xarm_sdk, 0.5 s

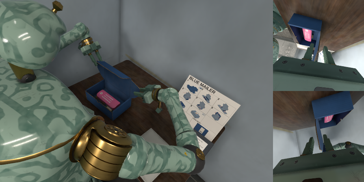R 535 -97 891, 17 86 -48, -98 19 0, 32. L 599 232 908, -13 -63 -77, 98 -19 0, 32. Base. Camera -45 -363 1532, 64 31 -71, 50 -86 8
right.set_servo_cartesian([535.4, -97.3, 891.0, -179.9, 61.4, -100.9])
right.set_gripper_position(249)
left.set_servo_cartesian([599.5, 231.5, 908.3, -179.8, 40.1, 79.0])
left.set_gripper_position(249)
base.move(0.0, 0.0, 0.0)

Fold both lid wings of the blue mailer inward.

right.set_servo_cartesian([533.1, -94.9, 891.0, -179.9, 61.4, -104.0])
right.set_gripper_position(0)
left.set_servo_cartesian([597.5, 230.7, 907.0, -179.4, 40.0, 82.2])
left.set_gripper_position(0)
base.move(-0.1, 0.0, 0.0)
